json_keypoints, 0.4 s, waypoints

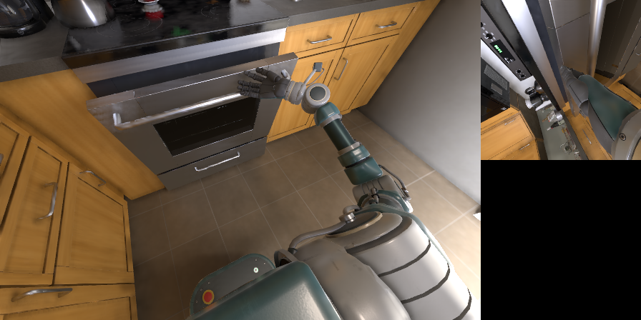R 599 -292 876, 43 69 58, 74 10 -67, 27, tips 56 104 74, 39 138 102, 4 153 102, -17 145 98, -39 122 87. Base. Head -25 55. Camera 117 -35 1152, 52 -24 -82, -42 -91 0
{"arm": {"points": [546.9, -375.4, 806.7, 581.7, -294.8, 891.8, 616.4, -290.2, 860.1], "thumb": [55.7, 103.5, 74.4], "index": [39.3, 137.9, 101.7], "middle": [4.0, 153.4, 102.0], "ring": [-17.5, 144.9, 97.5], "little": [-39.4, 122.0, 86.6]}, "base": [0.0, 0.0, 0.000], "head": [-0.437, 0.959]}

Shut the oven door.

{"arm": {"points": [608.4, -374.6, 814.3, 640.8, -294.8, 901.1, 676.7, -290.3, 870.7], "index": [34.1, 138.5, 102.9], "middle": [4.1, 153.3, 102.7], "ring": [-17.8, 144.4, 97.2], "little": [-40.3, 123.8, 83.9]}, "head": [-0.436, 0.959]}
